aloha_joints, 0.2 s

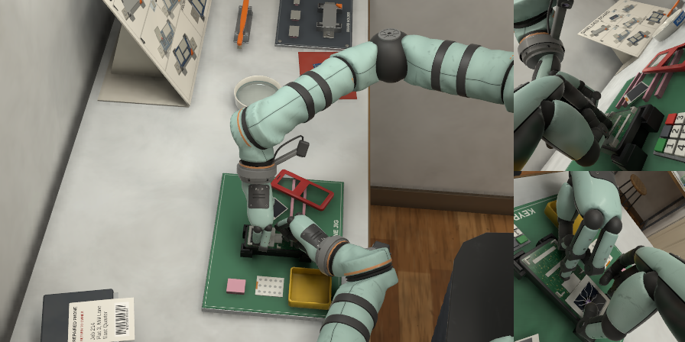R joints 78 40 -63 82 124 -82 -28, 519 -50 44, 2 -11 -99, -21 97 -11, 16, tips 14 19 91, 14 60 91, 5 37 62. L joints 70 35 -83 117 11 -79 111, 477 -56 41, 48 -28 -83, -71 43 -55, 0, tips 18 -37 68, 14 -42 105, 5 -37 63. Torso joints 205. Base. Camera 342 795 1185, 14 -65 -75, -97 -23 1
[1.215, 0.614, -1.450, 2.049, 0.199, -1.371, 1.935, 0.00, 0.018, -0.037, 0.068, 0.014, -0.042, 0.105, 0.005, -0.037, 0.063, 1.354, 0.707, -1.107, 1.429, 2.162, -1.428, -0.487, 0.20, 0.014, 0.019, 0.091, 0.014, 0.060, 0.091, 0.005, 0.037, 0.062, 0.205, 0.000, 0.000, 0.000]

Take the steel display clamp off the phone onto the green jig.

[1.234, 0.613, -1.433, 2.058, 0.284, -1.391, 1.914, 0.00, 0.018, -0.037, 0.068, 0.014, -0.045, 0.106, 0.005, -0.037, 0.063, 1.320, 0.716, -1.077, 1.427, 2.178, -1.404, -0.526, 0.35, 0.013, 0.012, 0.091, 0.013, 0.066, 0.091, 0.005, 0.037, 0.062, 0.205, 0.000, 0.000, 0.000]
